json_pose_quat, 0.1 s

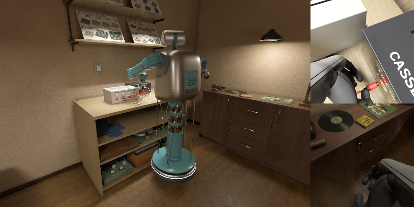R 151 -678 1027, 59 -17 -79, -78 -37 -50, 13, tips 17 27 107, 18 67 108, 6 44 75. L 564 -14 880, 40 -61 -68, 0 -74 67, 12, tips 18 -28 106, 18 -66 108, 7 -44 74. Base. Camera -907 1083 1276, 71 -64 -29, -67 -75 1
{"right": {"position": [0.151, -0.678, 1.027], "rotation": [0.106, -0.769, 0.552, -0.305], "gripper": 0.013, "thumb": [0.017, 0.027, 0.107], "index": [0.018, 0.067, 0.108], "middle": [0.006, 0.044, 0.075]}, "left": {"position": [0.564, -0.014, 0.880], "rotation": [0.351, 0.914, 0.073, 0.189], "gripper": 0.012, "thumb": [0.018, -0.028, 0.106], "index": [0.018, -0.066, 0.108], "middle": [0.007, -0.044, 0.074]}, "base": [0.000, 0.000, 0.000]}

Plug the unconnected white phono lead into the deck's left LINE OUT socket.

{"right": {"rotation": [0.105, -0.769, 0.551, -0.305], "thumb": [0.017, 0.028, 0.107], "index": [0.018, 0.066, 0.108]}, "left": {"position": [0.554, -0.009, 0.911], "rotation": [0.352, 0.914, 0.073, 0.188], "thumb": [0.017, -0.028, 0.106], "index": [0.018, -0.066, 0.107]}}
